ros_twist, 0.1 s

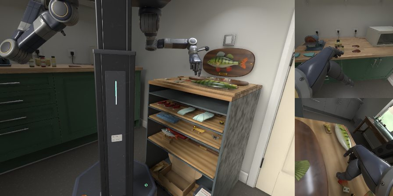R 101 -576 927, -3 -9 -100, -94 34 0, 41, tips 15 8 124, 15 85 126, 7 43 74, -10 41 64, -22 40 58. L 400 318 1161, 51 -39 -77, -77 -61 -21, 96, tips 15 12 123, 21 -106 124, 4 -106 125, -13 -107 122, -28 -104 102. Base. Camera -756 44 1010, 92 -29 -26, -28 -96 4

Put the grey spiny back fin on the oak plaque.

right_twist: {linear: {x: -0.036, y: 0.231, z: 0.000}, angular: {x: -0.59, y: 0.38, z: -1.20}}
right_gripper: {position: 0.041}
right_thumb: {thumb_x: 0.000, thumb_y: 0.000, thumb_z: 0.000}
right_index: {index_x: 0.000, index_y: 0.000, index_z: 0.000}
right_middle: {middle_x: 0.000, middle_y: 0.000, middle_z: 0.000}
right_ring: {ring_x: 0.000, ring_y: 0.000, ring_z: 0.000}
right_little: {little_x: 0.000, little_y: 0.000, little_z: 0.000}
left_twist: {linear: {x: 0.000, y: 0.000, z: 0.000}, angular: {x: 0.00, y: 0.00, z: 0.00}}
left_gripper: {position: 0.096}
left_thumb: {thumb_x: 0.000, thumb_y: 0.000, thumb_z: 0.000}
left_index: {index_x: 0.000, index_y: 0.000, index_z: 0.000}
left_middle: {middle_x: 0.000, middle_y: 0.000, middle_z: 0.000}
left_ring: {ring_x: 0.000, ring_y: 0.000, ring_z: 0.000}
left_little: {little_x: 0.000, little_y: 0.000, little_z: 0.000}
cmd_vel: {linear: {x: 0.000, y: 0.000}, angular: {z: 0.00}}
